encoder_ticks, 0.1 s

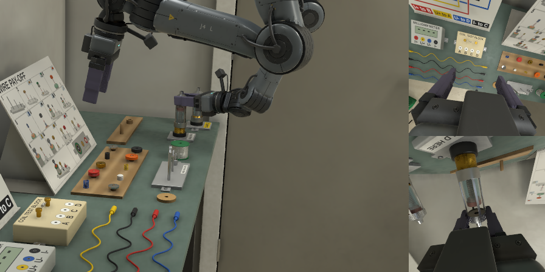R joints -13 22 -24 47 46 35 -127, 368 -453 129, 98 -19 -10, 19 98 0, 40. L joints -25 6 -2 130 4 -94 16, 323 261 305, 19 5 -98, 25 -97 0, 94. Torso joints 670. Base. Camera -297 1542 641, 27 -92 -29, -95 -30 6
1901,2293,1778,2587,2575,2450,602,40,1768,2113,2020,3530,2090,973,2225,94,670,0,0,2048

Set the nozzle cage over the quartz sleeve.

1914,2281,1784,2557,2573,2468,605,29,1768,2113,2020,3530,2090,973,2225,94,670,0,0,2048
